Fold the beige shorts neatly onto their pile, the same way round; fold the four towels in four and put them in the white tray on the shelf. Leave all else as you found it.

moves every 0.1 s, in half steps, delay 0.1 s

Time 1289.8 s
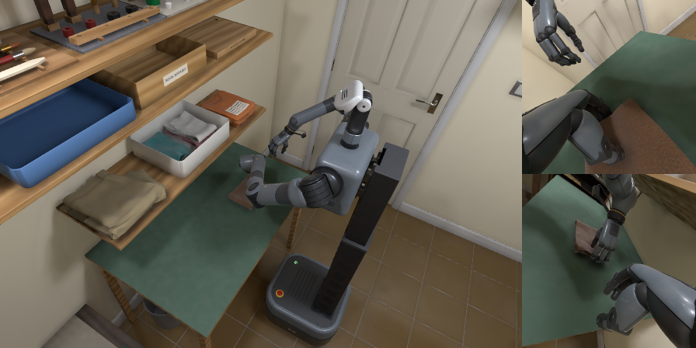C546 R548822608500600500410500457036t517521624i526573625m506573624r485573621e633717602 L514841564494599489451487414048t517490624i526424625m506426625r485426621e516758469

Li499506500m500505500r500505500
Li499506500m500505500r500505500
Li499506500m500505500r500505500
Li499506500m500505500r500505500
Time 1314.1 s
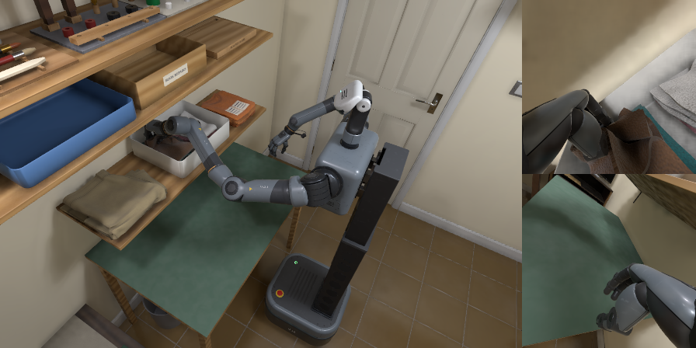C546 R548823608500600500410500457036t517521624i526573625m506573624r485573621e633717602 L398744532472595516582532453005t511474623i523455623m506451625r487452621e493733452

L499500499
hold
hold
hold
L499504501496498496500
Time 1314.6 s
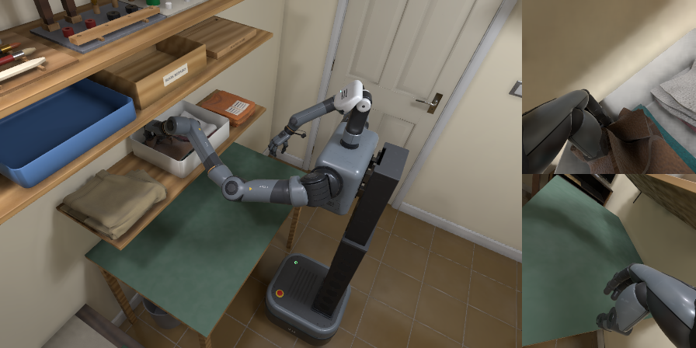C546 R548823608500600500410500457036t517521624i526573625m506573624r485573621e633717602 L398744532472595516582532453005t511474623i523455623m506451625r487452621e493733452

L498508504495500491500
L498508504493500490500
L498508504495500491500
L499506501497500494500
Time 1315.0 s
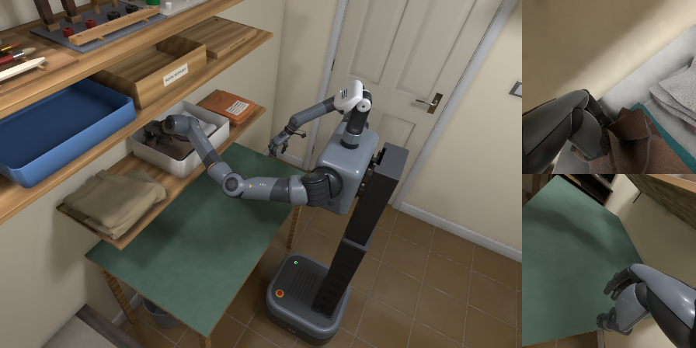C546 R548823608500600500410500457036t517521624i526573625m506573624r485573621e633717602 L398745532476596513584527453005t511474623i523455623m506451625r487452621e493730455

L500502500
hold
hold
Lt508466488
L499500501499500499500t508472491i499509495m500505496r500496500
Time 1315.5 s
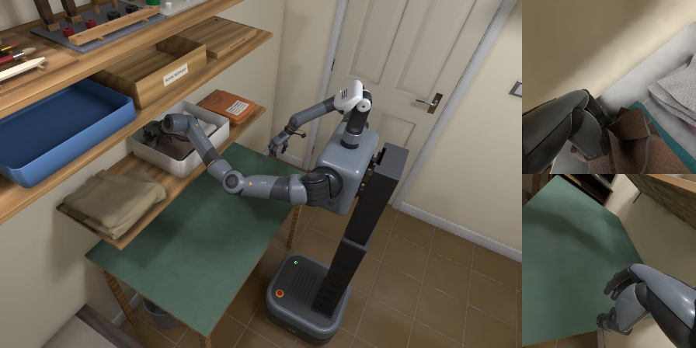C546 R548823608500600500410500457036t517521624i526573625m506573624r485573621e633717602 L398746532479597512585524452005t511474623i523455623m506451625r487452621e493729457

L496500501t506489498i501491501m500489500r499484501
L496500501t505505501i502475502m500476500r498475500
L497500503t505510501i503473501r498478500
L497500503t504513501i502477499m500484499r499490499
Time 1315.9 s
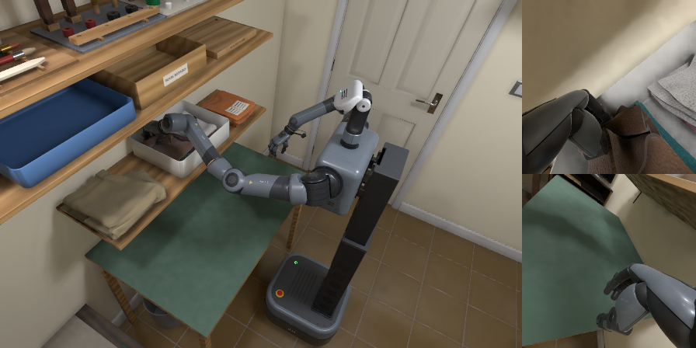C546 R548823608500600500410500457036t517521624i526573625m506573624r485573621e633717602 L397746533479597511585523452012t514471623i524445625m506441625r486438622e493728458

Lt502510500i501489499m500492499r499495499
L497498500499500499500t502506500i500497500m500496500
L497498500i500501501
L499500501m500500501
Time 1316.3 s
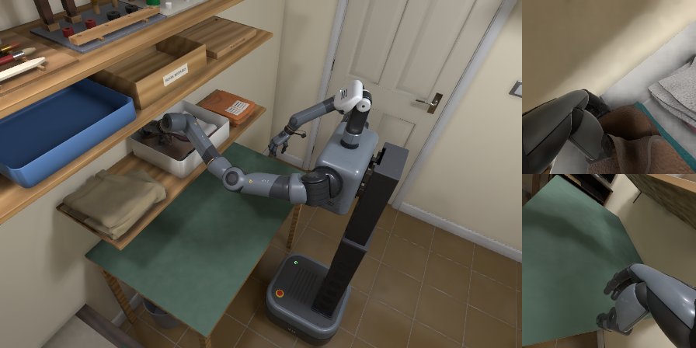C546 R548823608500600500410500457036t517521624i526573625m506573624r485573621e633717602 L397746533480597511585523452044t518484623i526423624m506425624r485426621e493727459

L497500503t499499500r500501500
Lt499492499i500502499m500501499r500504500
Lt499488499i500504499m500502499
L499500499t500488499m500502499
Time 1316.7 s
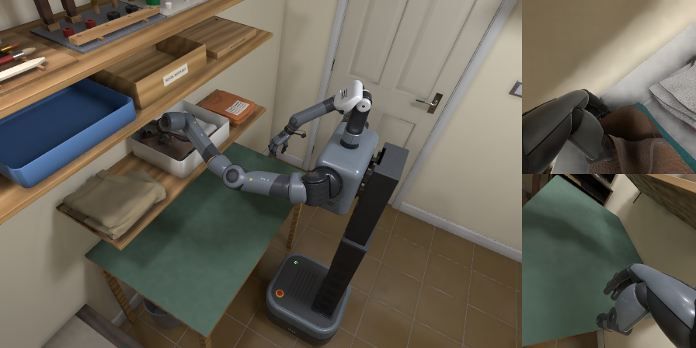C546 R548823608500600500410500457036t517521624i526573625m506573624r485573621e633717602 L396746533480597511585522452043t518484623i526425625m506425625r485426621e493726460

Lt500493500m500502500r500502500
Lt500498500m500502500r500503500
Lr500503500
Lt500501500m500502500r500503500
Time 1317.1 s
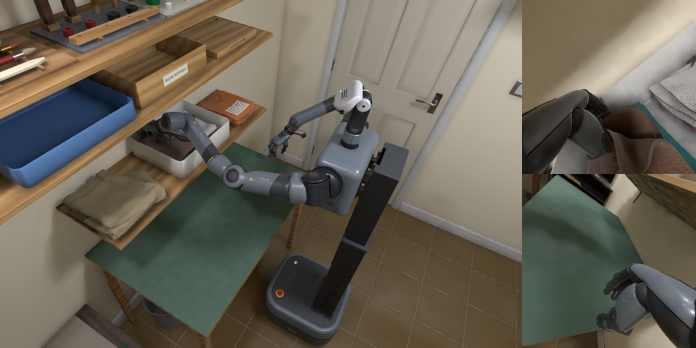C546 R548823608500600500410500457036t517521624i526573625m506573624r485573621e633717602 L396746533480597511585523452030t517474623i526428624m506427624r485430621e493726460

Lt500501500
hold
Lt500502500
Lt500502501i500499501m500499501r500499500
L500498500t500507501i500496501m500495501r499493501
L500496500501500501500t500511501i501492501m500491501r499488501
L500494500503500503500t500512500i501491500m500490500r499488500
